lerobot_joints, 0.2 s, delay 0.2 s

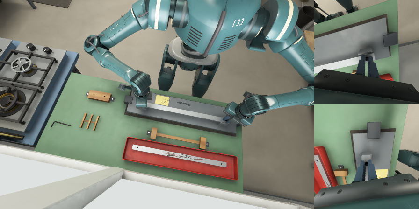R joints 39 55 -48 127 -114 104 139, 347 -232 94, 0 0 -100, -98 -17 0, 9. L joints 69 56 -83 126 -106 88 -139, 353 199 94, 1 -1 -100, 48 88 0, 9. Torso joints 426. Base. Camera 599 -154 770, -36 -1 -93, -17 98 6
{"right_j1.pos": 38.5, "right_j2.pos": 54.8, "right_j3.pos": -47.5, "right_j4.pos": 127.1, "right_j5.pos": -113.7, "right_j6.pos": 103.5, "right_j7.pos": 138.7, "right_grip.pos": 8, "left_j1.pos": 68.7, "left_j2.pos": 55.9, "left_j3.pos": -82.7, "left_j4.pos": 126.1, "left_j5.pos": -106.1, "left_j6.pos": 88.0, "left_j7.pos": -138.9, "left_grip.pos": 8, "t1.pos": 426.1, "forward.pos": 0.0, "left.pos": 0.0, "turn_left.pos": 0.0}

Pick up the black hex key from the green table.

{"right_j1.pos": 38.5, "right_j2.pos": 54.9, "right_j3.pos": -47.6, "right_j4.pos": 127.1, "right_j5.pos": -113.8, "right_j6.pos": 103.4, "right_j7.pos": 138.7, "right_grip.pos": 20, "left_j1.pos": 68.7, "left_j2.pos": 55.8, "left_j3.pos": -82.6, "left_j4.pos": 126.2, "left_j5.pos": -106.1, "left_j6.pos": 88.1, "left_j7.pos": -138.7, "left_grip.pos": 20, "t1.pos": 426.1, "forward.pos": -0.1, "left.pos": 0.1, "turn_left.pos": 0.0}
